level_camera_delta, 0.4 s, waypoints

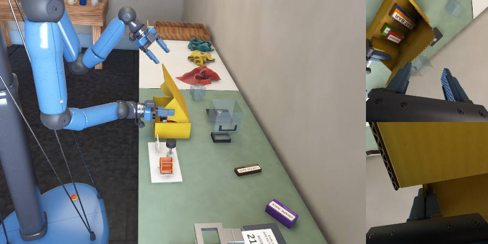R 13 698 1179, 99 2 11, -11 -1 99, 6. L -52 504 1336, 68 73 1, 56 -53 63, 63. Base. Camera 837, 5 54 84, 100 -9 0

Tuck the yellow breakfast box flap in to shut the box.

R500501500500500500497 L559501447530537519500 B500500500
